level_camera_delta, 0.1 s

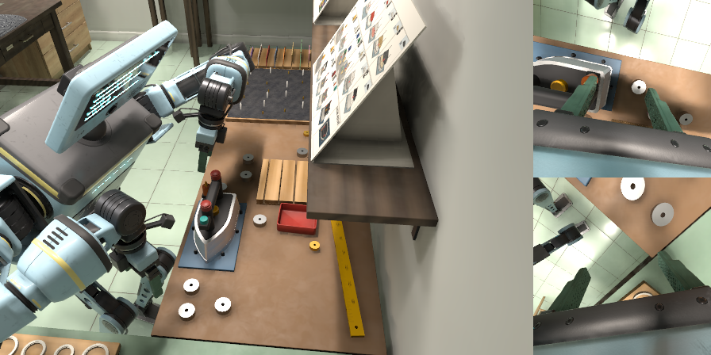R -283 753 545, -1 100 1, 76 1 -65, 97. L -179 702 907, -22 98 -3, 11 5 99, 70. Base. Camera 862, -1 65 76, 100 1 0

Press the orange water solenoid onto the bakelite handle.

R500500500 L521500545504486501501 B500500500
